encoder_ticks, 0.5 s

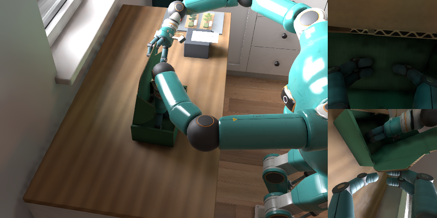R joints 89 74 -59 86 139 -47 -55, 626 -146 129, 24 84 -49, 28 43 86, 15, tips 0 -17 130, 12 16 131, -12 15 130. L joints 109 39 -78 80 86 -83 -28, 570 34 2, 4 -1 -100, 6 100 -1, 40, tips 0 29 129, 12 -27 130, -12 -28 130. Torso joints 367. Base. Camera 403 896 951, 13 -70 -71, -99 -17 -1
3059,2885,1373,3021,3626,1509,1417,15,0,-17,130,12,16,131,-12,15,130,3294,2492,1164,2958,3026,1106,1728,40,0,29,129,12,-27,130,-12,-28,130,367,0,0,2048

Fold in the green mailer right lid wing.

3087,2935,1318,3188,3534,1663,1489,14,0,-17,130,12,14,131,-12,15,130,3294,2489,1140,2952,3029,1126,1728,41,0,28,131,12,-30,135,-12,-30,132,366,0,0,2048
